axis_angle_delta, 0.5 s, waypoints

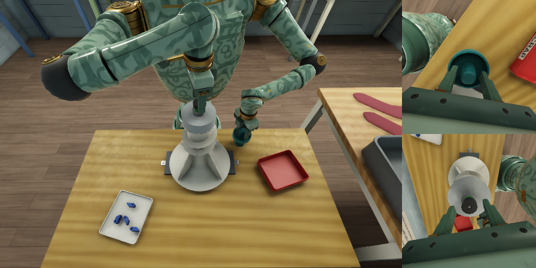R 360 -110 398, -1 -1 -100, -99 11 1, 58. L 325 113 89, 0 1 -100, 99 14 0, 48. Base. Camera 743 -247 794, -55 20 -81, 36 93 -1

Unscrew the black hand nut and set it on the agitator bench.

right position: 0.0 0.0 -1.1; rotation: -0.25 0.00 0.97 0.6
left position: 0.0 0.0 0.1
base: 0.0 0.0 0.0
